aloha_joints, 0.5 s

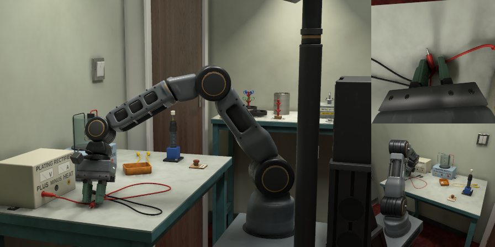R joints -24 26 93 27 58 -91, 487 269 19, -7 39 -92, 98 19 0, 24. Torso joints 345. Base. Camera -194 1319 416, 36 -92 -16, -93 -36 -1
[-0.418, 0.457, 1.622, 0.474, 1.017, -1.587, 0.26, 0.345, 0.000, 0.000, 0.000]

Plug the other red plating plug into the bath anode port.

[-0.419, 0.454, 1.623, 0.473, 1.029, -1.580, 0.36, 0.344, 0.000, 0.000, 0.000]
